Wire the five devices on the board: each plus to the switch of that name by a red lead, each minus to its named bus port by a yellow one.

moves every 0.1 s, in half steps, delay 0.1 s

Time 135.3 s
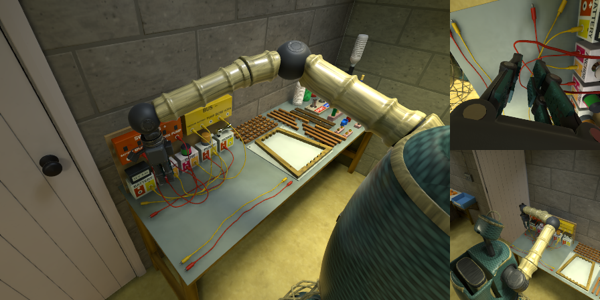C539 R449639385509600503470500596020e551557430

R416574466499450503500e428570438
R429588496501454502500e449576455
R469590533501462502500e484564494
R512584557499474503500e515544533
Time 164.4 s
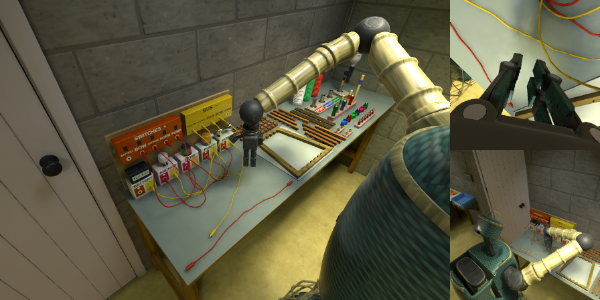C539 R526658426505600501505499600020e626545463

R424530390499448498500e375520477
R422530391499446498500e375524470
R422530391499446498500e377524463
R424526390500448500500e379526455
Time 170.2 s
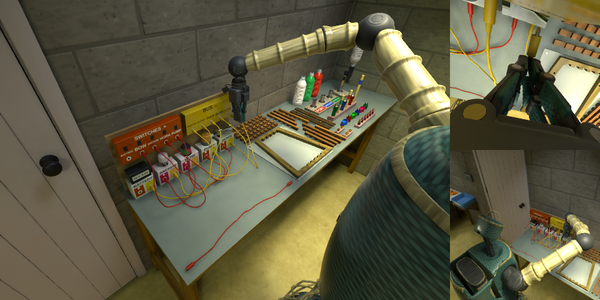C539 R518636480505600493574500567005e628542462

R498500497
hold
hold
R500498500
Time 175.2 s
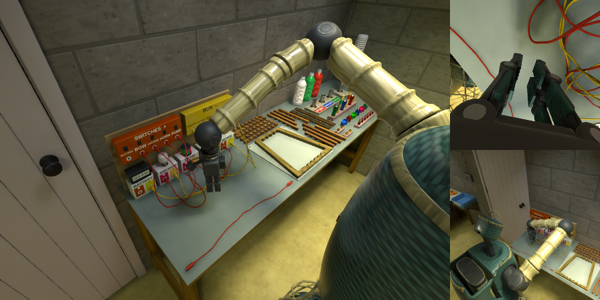C539 R490660392505600501490499599020e581546448

R445540388499466503500e406536448
R449538384499464503500e410536443
R460532382498464504500e418532440
R482514379498464504500e434514443
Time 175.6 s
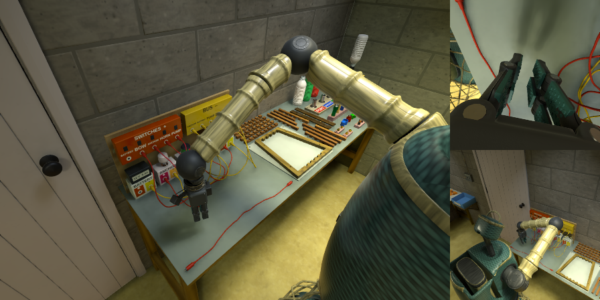C539 R479668367504600502464500593020e560554436

R503500381499464503500e448504449
R517508401499464503500e460508460
R521528428498466501500e469518473
R510538462498476501500e478526486
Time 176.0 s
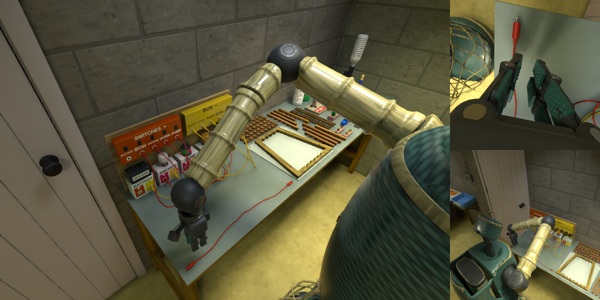C539 R480671344502600502440499580020e547556425

R501536484498486501500e485524493
R498522497
R500508500498498501500
hold
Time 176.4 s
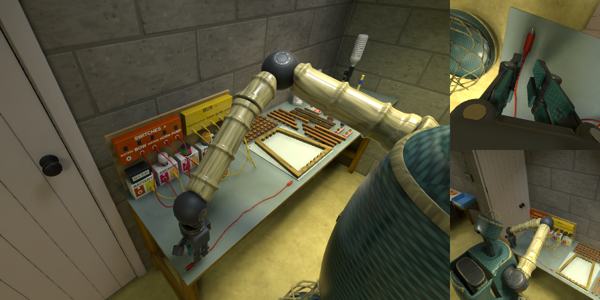C539 R480677340501600502433500574020e544561422

hold
hold
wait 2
R503500501
hold
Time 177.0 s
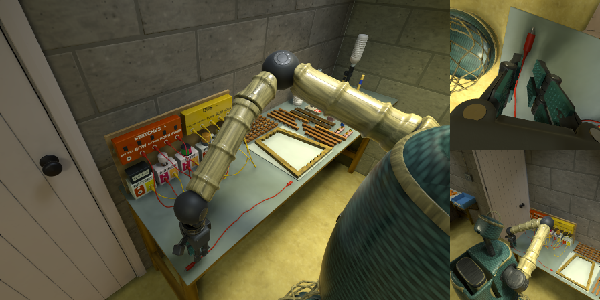C539 R480677340501600501433500574020e544561423

hold
hold
R503510498
R507520495
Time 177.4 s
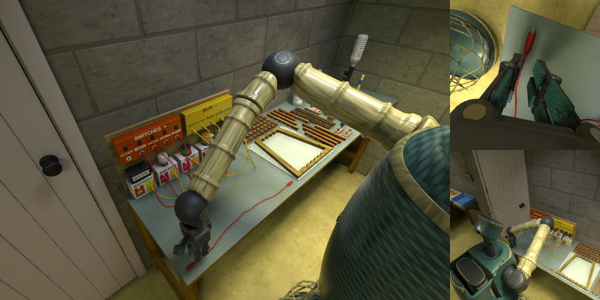C539 R481677341501600501433500574020e544561423

R507528495
R503528498
R500522500e494518499
R498516501
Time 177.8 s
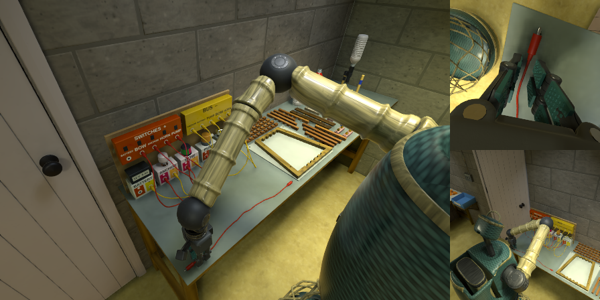C539 R482683340501600501433500574020e543563422

hold
hold
R500502500502500499480
hold
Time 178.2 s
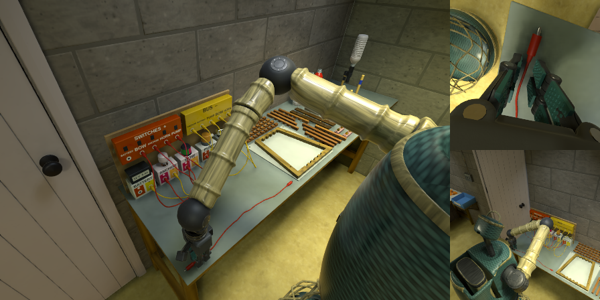C539 R481684340501600501433500574020e542565422

hold
R500502500
hold
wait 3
R497480502500504500500
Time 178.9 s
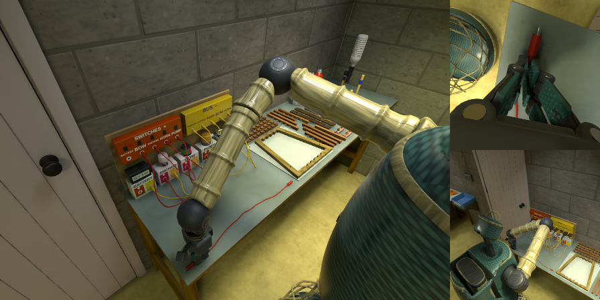C539 R481685340501600502433500574005e542565422

R487462509500510500500
R462456529500528500500e511486509
R436464549499548498500e508496509
R416474565499562498500e501500502
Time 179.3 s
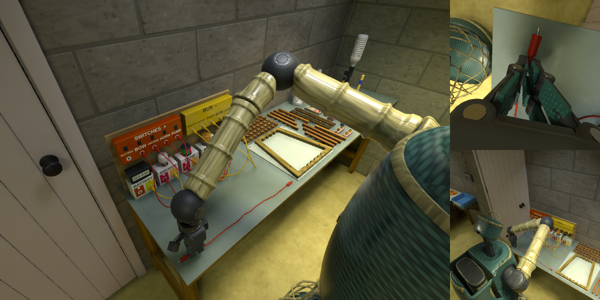C539 R476677344501600501445500583005e544561423

R406480572502570499500e494504495
R403482571503574501500e488510489
R405484573501574502500e485510486
R404484576501574502500e482510481
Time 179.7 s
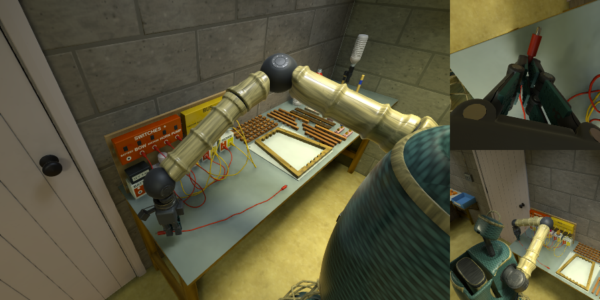C539 R456673359503600500494500600005e543563422

R402484577501574502500e476516475
R406492579501574502500e477524477
R416504582503572501500e477532477
R439522581503562501500e483536485
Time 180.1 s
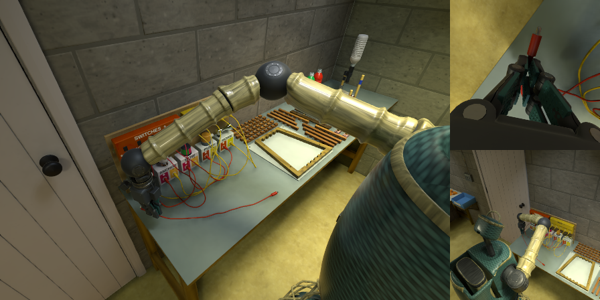C539 R435670376503600498548500588005e538567418

R463534574501548502500
R483534556501532502500
R495528535501518502500
R499516513
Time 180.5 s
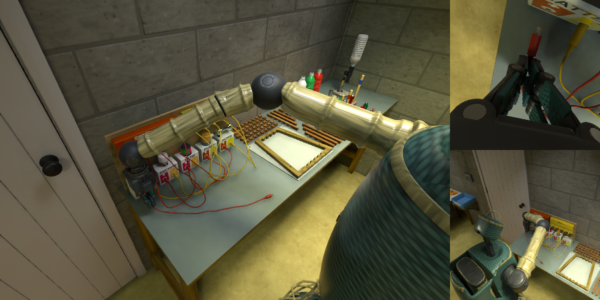C539 R428677390503600497573500568005e535575416

R501506504
R501500502
hold
hold
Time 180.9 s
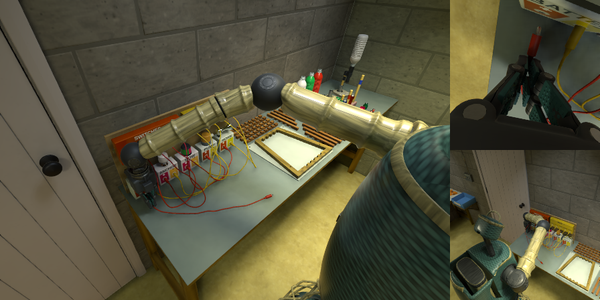C539 R428678391502600498574500567005e536576416

R491500504
R484498509
R484500511
R486500512
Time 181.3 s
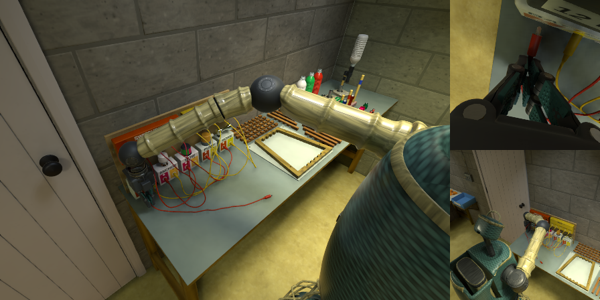C539 R426678393502600497574500567005e535577415

R489500512
R489500515
R486500519e496516498
R483500521
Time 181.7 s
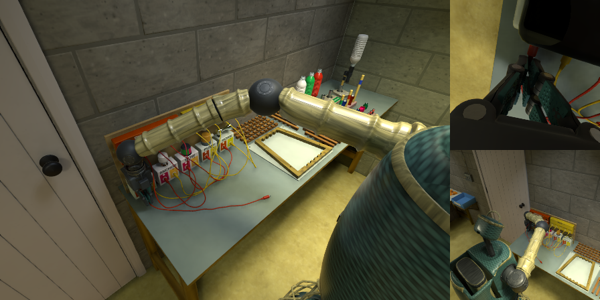C539 R424678394503600497574500567005e533579414

R486500519
hold
hold
R494500509
R499500503
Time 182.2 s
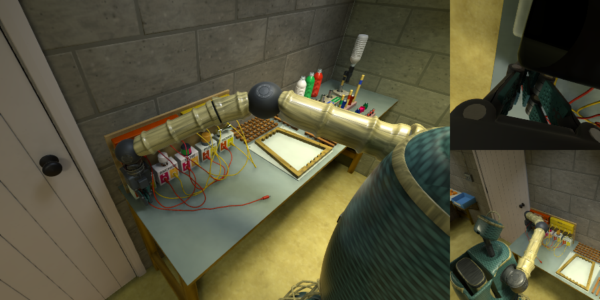C539 R423678395504600496574500568005e533581413

R501500502
hold
R500498500
hold
R500498500501500502514
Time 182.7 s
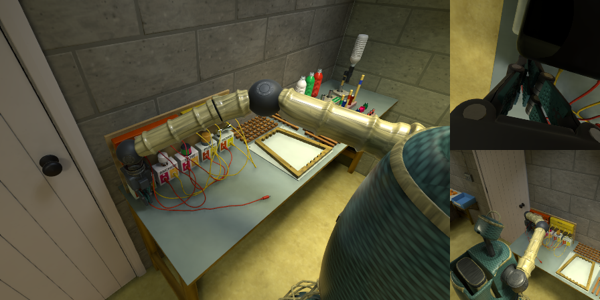C539 R423678395502600497574500568005e533580414

hold
hold
hold
R502498499
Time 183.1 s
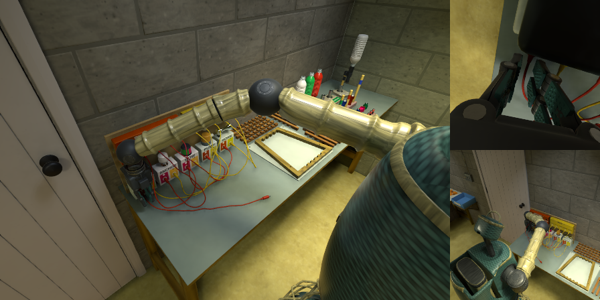C539 R423678395502600498574500568020e534579414

R508482490
R518460480
R531436467e519444516
R543422456499504498500e527428518
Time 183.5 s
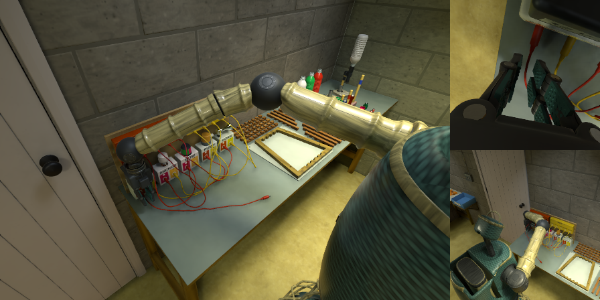C539 R426672392502600498574500567020e535575415

R556420437499514498500e532416515
R572428421499528498500e536408509
R590444419499544498500e541404506
R603464431499558498500e546406507
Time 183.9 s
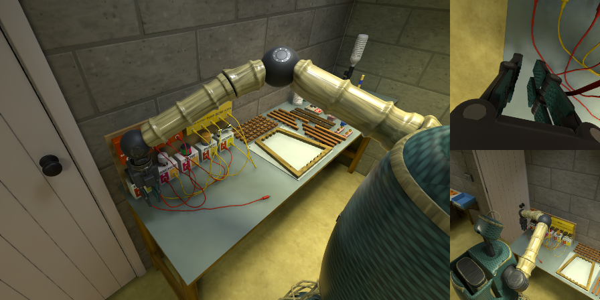C539 R439657378501600498583500556020e542557418

R617490468496564498500
R628510509496564498500
R628524541496562498500e576440540
R623530551496558498500e576454543
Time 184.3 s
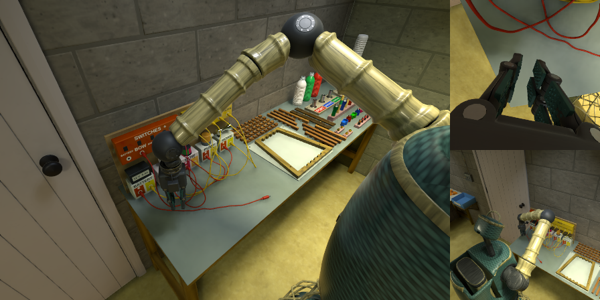C539 R465656374500600496599501513020e554537421

R620534558496556498500e572456538
R621534560497556499500e570454527
R621534560497556499500e567454520
R621534560497554499500e561454511
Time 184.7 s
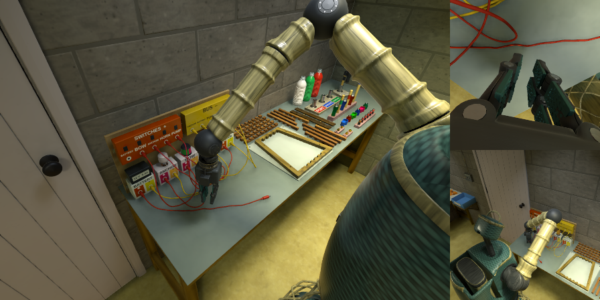C539 R491663386497600495596501471020e570526429

R620532558499554498500e554452501
R620528551499556498500e537440472
R621512535499558498500e510412420
R619498518499558498500e487400383
